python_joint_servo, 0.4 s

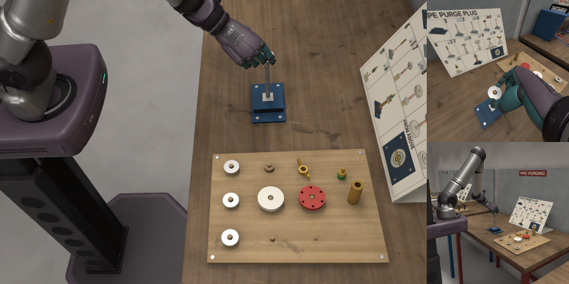R joints -4 40 35 118 74 -53 0, 526 180 1026, 41 31 -86, 61 -80 0, 19, tips 15 23 124, 15 69 125, 7 45 63, -10 42 56, -22 41 51. Torso joints 803. Base. Camera 519 -558 1689, -13 59 -80, 99 5 -13
arm.servo_j([-0.063, 0.700, 0.613, 2.060, 1.299, -0.931, 0.007])
arm.gripper.move(0.019)
arm.move_thumb(0.015, 0.023, 0.124)
arm.move_index(0.015, 0.069, 0.125)
arm.move_middle(0.007, 0.045, 0.063)
arm.move_ring(-0.010, 0.042, 0.056)
arm.move_little(-0.022, 0.041, 0.051)
torso.move(0.803)
base.move(0.000, 0.000, 0.000)

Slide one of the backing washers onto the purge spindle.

arm.servo_j([-0.075, 0.741, 0.597, 2.057, 1.255, -0.943, 0.048])
arm.gripper.move(0.004)
arm.move_thumb(0.016, 0.034, 0.122)
arm.move_index(0.017, 0.057, 0.122)
arm.move_ring(-0.011, 0.043, 0.056)
arm.move_little(-0.021, 0.041, 0.051)
